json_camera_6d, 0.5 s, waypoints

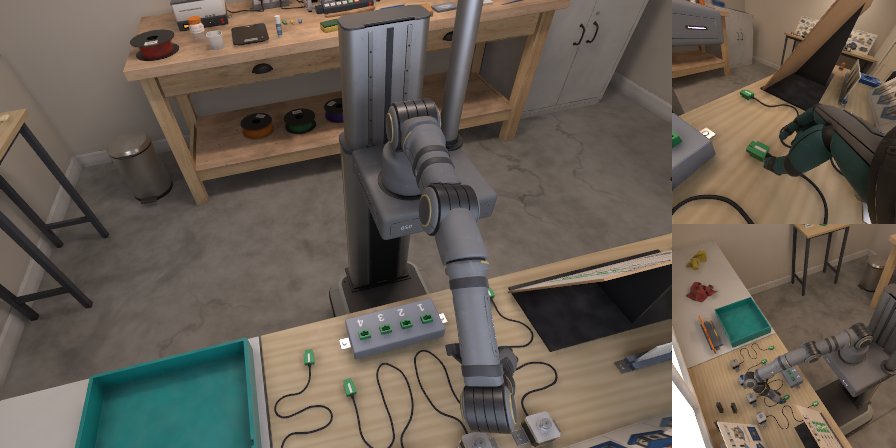R 287 261 749, -13 23 96, 93 -31 20, 19, tips 12 17 105, 13 61 105, 5 37 62. Base. Camera 783, -7 -68 -73
{"arm": {"position": [0.287, 0.261, 0.749], "rotation": [-0.343, -0.924, 0.171, 0.930, -0.308, 0.201], "gripper": 0.019, "thumb": [0.012, 0.017, 0.105], "index": [0.013, 0.061, 0.105], "middle": [0.005, 0.037, 0.062]}, "base": [0.000, 0.000, 0.000]}

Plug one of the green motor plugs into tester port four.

{"arm": {"position": [0.282, 0.267, 0.784], "rotation": [-0.337, -0.926, 0.172, 0.933, -0.303, 0.196], "gripper": 0.020, "thumb": [0.012, 0.017, 0.104], "index": [0.013, 0.062, 0.105], "middle": [0.005, 0.037, 0.062]}, "base": [0.000, 0.000, 0.000]}
